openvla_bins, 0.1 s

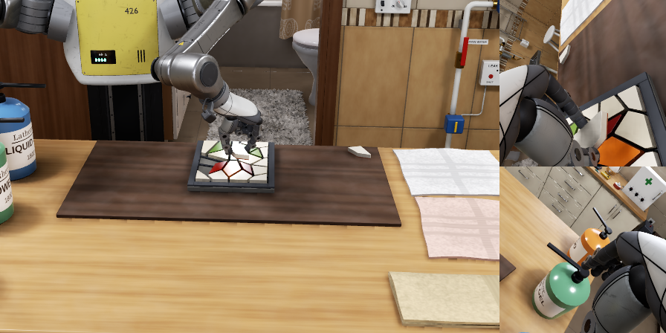R -531 -251 1466, -1 90 43, 13 43 -89, 104, tips 9 -10 133, 25 112 135, 7 113 135, -11 113 131. L -24 -40 1587, -12 73 67, -94 14 -31, 15, tips 15 -29 134, 16 -71 135, 7 -49 68, -11 -46 61. Base. Camera 733, 1 -90 -43

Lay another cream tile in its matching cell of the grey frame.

128 128 128 128 128 128 255 128 128 128 128 128 128 128 128 128 128 128 128 116 126 137 129 99 114 0 128 128 128 128 128 128 128 128 128 128 128 128 128 128 128
